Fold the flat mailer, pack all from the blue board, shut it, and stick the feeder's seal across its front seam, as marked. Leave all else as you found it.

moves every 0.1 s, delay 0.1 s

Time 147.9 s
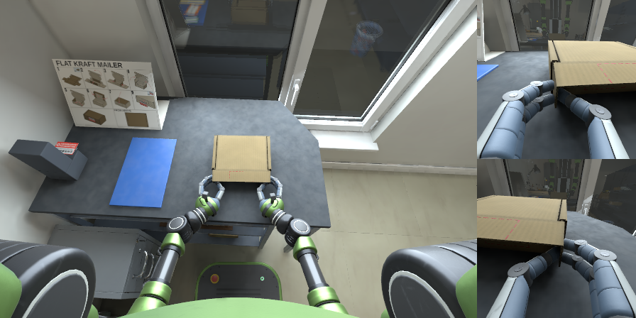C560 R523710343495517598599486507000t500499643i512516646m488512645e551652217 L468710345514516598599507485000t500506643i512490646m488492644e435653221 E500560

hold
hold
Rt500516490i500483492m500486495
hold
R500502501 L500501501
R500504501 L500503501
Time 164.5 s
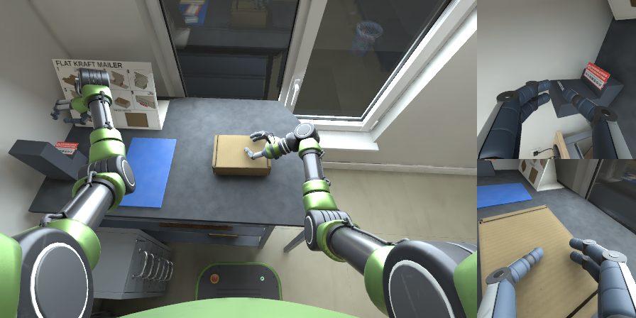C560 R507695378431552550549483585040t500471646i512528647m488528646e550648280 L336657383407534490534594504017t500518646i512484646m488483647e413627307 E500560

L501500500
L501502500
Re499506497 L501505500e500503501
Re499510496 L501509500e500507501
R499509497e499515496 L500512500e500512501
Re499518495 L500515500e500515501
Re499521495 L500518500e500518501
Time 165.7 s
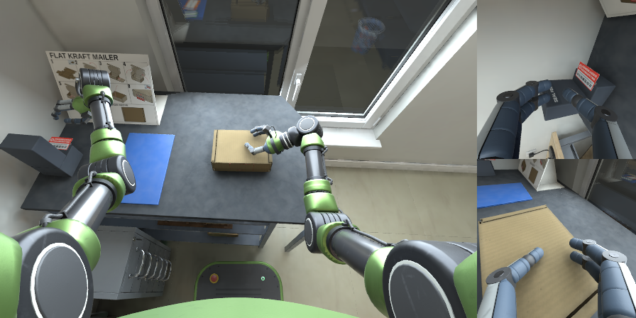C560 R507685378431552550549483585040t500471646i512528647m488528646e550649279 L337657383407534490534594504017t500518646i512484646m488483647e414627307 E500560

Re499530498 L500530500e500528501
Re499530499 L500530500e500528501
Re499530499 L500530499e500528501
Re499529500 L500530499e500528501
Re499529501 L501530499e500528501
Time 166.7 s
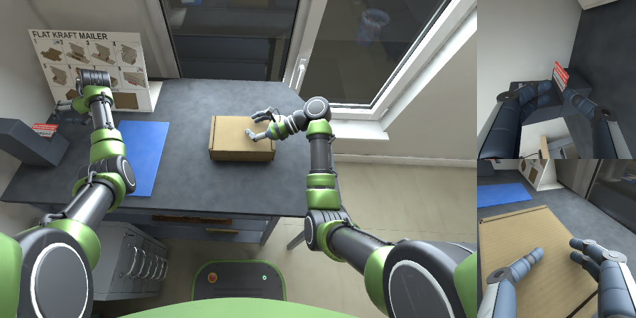C560 R507663378431552550549483585039t500471646i512528647m488528646e550648280 L337658383407534490534594504017t500518646i512484646m488483647e414627307 E500560

Rt500489502e499517501 L500516500e500516501
L500513499e500512501
L501509499e500509501
Rt500488502 L501506499
L501503500
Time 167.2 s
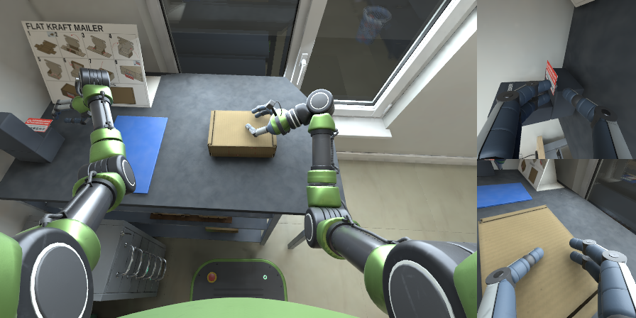C560 R507656378431552550549483585039t500471645i512528647m488528646e550648282 L337657383407534490534594504017t500518646i512484646m488483647e414627307 E500560

hold
hold
hold
L484505499
L469510499t500499499
L455511498t500499500m500501500
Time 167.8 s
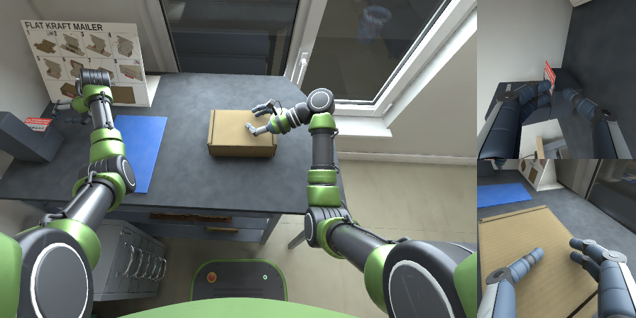C560 R507655378431552551549483585040t500471645i512528647m488528646e550647282 L336658383407534490534594504017t500518646i512484646m488483647e413627307 E500560

L452509497t500497500i500503500m500503500
L458505496t500497499i500501499m500502499
L469503497t500497500i500502500m500503500
L481501498t500496500i500504500m500504500
Li500503501
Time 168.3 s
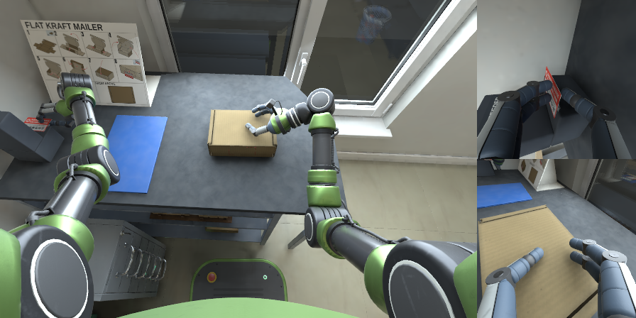C560 R507655378431552551549483585040t500471645i512528647m488528646e550647282 L320661382407534490534594504012t500515645i512485646m488486646e405620310 E500560

L497499499499500500500i500504500
Lt500497499i500501499m500502499
Lt500499500i500501500m500501500
L501500500t500498499i500502499m500502499
Lt500498501i500501501m500502501
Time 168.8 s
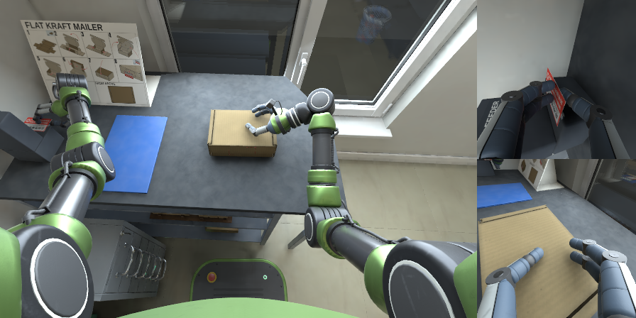C560 R507655378431552551549483585040t500471645i512528647m488528646e550647282 L317661382407534489534594503004t500511645i512489646m488490646e403618311 E500560

Rt500488503 Lt500496501i500504501m500504501
hold
Lt500496500i500505500m500499500
Rt500487502 Lt500497499i500502499m500503499
Lt500494497i500504498m500505498
Lt500493496i500504497m500508497
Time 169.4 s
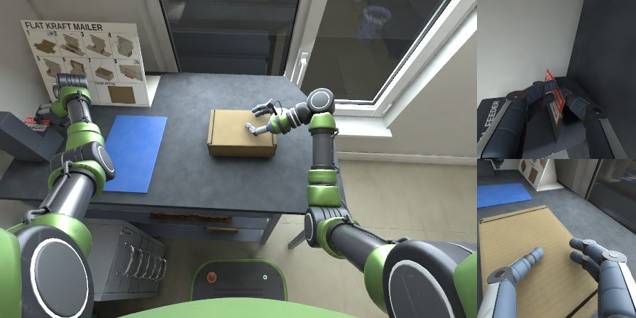C560 R507655378431552550549483585039t500471646i512528647m488528646e550647282 L318661382407534489534594503000t500508646i512492647m488490647e403618311 E500560

L500499499502500499500m500507497
Rt500487501 L500498499512500499500t500493497i500506498
L501496498523500498500
L501494497532500497500m500507498
L500492495537500497500i500505498
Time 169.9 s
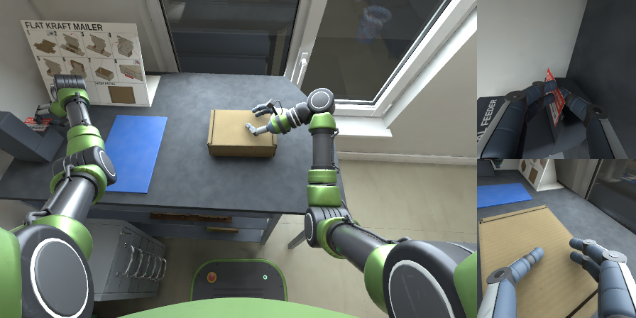C560 R507655378431552550549483585040t500471646i512528647m488528646e550647282 L317661382407536492535593512000t500507645i512492647m488491647e404622308 E500560

L500492494539500496500
L500491494538500497500
L500488494528500498500
L500483496517500499500
L499479498
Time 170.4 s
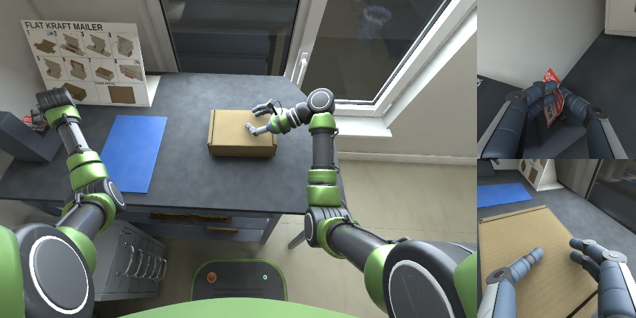C560 R507655378431552550549483585040t500471645i512528647m488528646e550647282 L317658381409540511539576552000t500507646i512493646m488492647e407636293 E500560

L498475500
L497473500
L496471500t500496498i500502499m500503498
L494470500
L492469501
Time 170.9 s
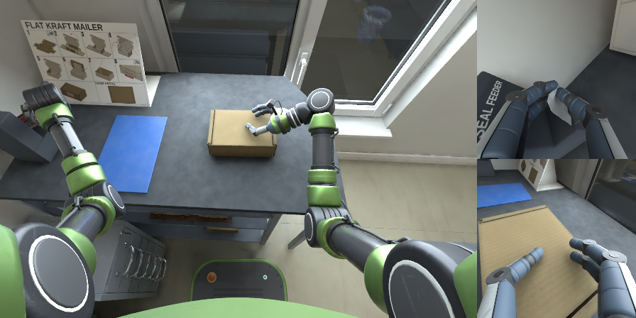C560 R507655378431552551549483585040t500471645i512528647m488528646e550647282 L316649381409539514540572557000t500506645i512494646m488494647e406636293 E500560

L490469501t500497499m500504499
Rt500487501 L489470501
L492478500
hold
Rt500487502 L499494500
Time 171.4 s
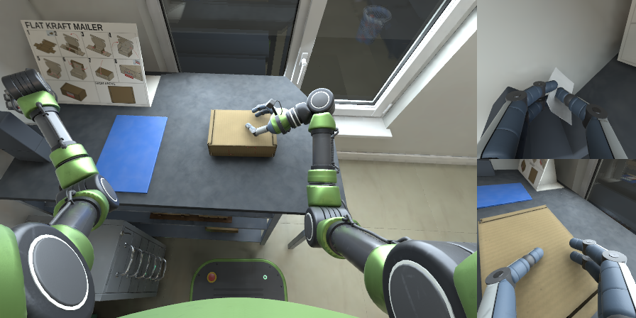C560 R507655378431552551549483585040t500471645i512528647m488528646e550647282 L313638381409539514540572557000t500506645i512493646m488494647e402632296 E500560

hold
hold
hold
L523495502496510502500
L545490503493521505500
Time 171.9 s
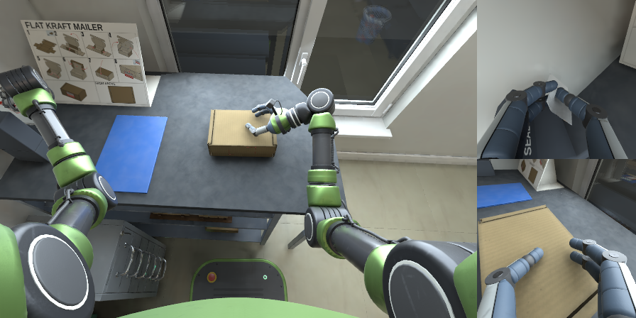C560 R507655378431552551549483585040t500471645i512528647m488528646e550647282 L312637381409539514540572557000t500506645i512493646m488494647e402631296 E500560

L565486500490529507500
L573484495489533508500
Rt500487503 L576484490489533508500t500495498m500505498
L577486486489534508500i500503499
L577488482489534509500m500505497
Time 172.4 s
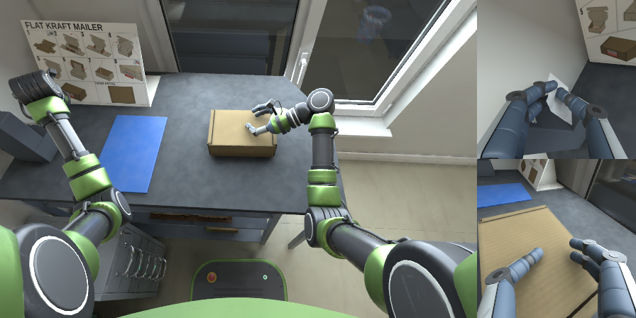C560 R507655378431552551549483585040t500471645i512528647m488528646e550647282 L333632381415535539549581534000t500506645i512493646m488494647e411640289 E500560

L577491480490534509500
L577495479490534510500
L577499479491535510500t500495498
L577501479492536511500
L576503479493536511500
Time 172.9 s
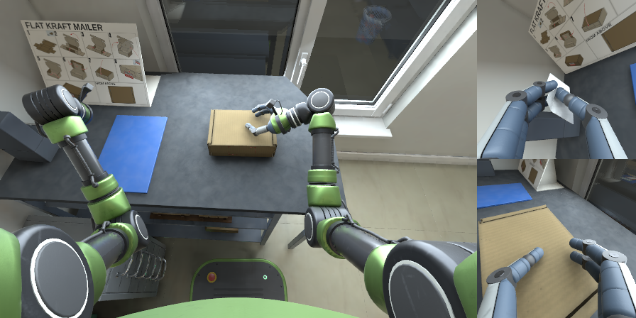C560 R507655378431551551549483585040t500471646i512528647m488528646e550647282 L363629375435533569546589500000t500506645i512493646m488494646e421649277 E500560

Rt500487501 L576504480495537511500
L576504480496537512500
L575504481497537512500
L575502481498537513500
L574501482499537513500
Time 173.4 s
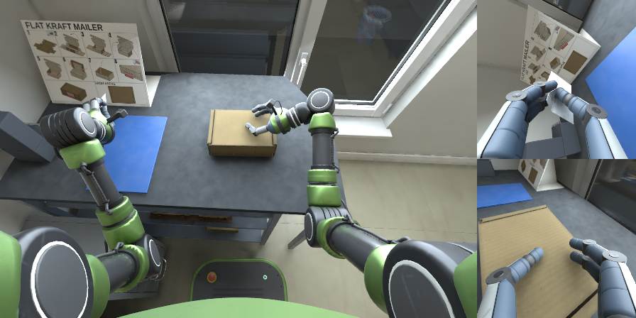C560 R507655378431551551549483585040t500471646i512528647m488528646e550647282 L393630367469531590525594476000t500505645i512493646m488494646e430654263 E500560

L574500483500537513500
L573500483502536513500
L572500483503536513500
L572500483504536513500
L572502482505536513500
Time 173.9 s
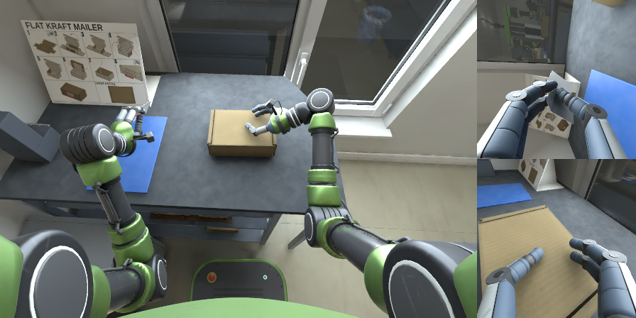C560 R507655378431551551549483585040t500471645i512528647m488528646e550647283 L422630361509529595495596472000t500505645i512493646m488494646e435656252 E500560

L572504482506536513500t500496498m500505498
L571507481507536513500
L571510480507536512500t500497499m500504499
L571513479507536512500
L570517479508537512500
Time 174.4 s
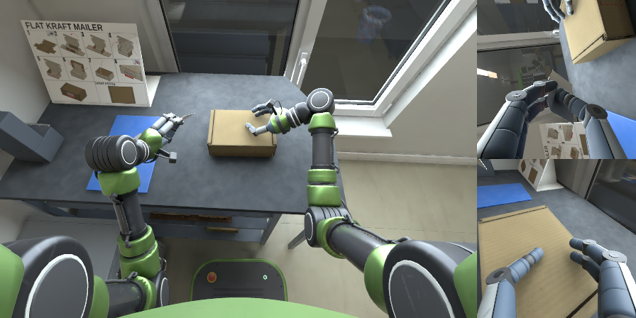C560 R506655379431551551549483585040t500471645i512528647m488528646e550647283 L450632354547527584468594488000t500506645i512493646m488494646e438656244 E500560

L568521480508537511500t500496498m500505498
L565525483508537510500t500495498
L561527487507536509500
L553526493506533508500
L543523498505530507500
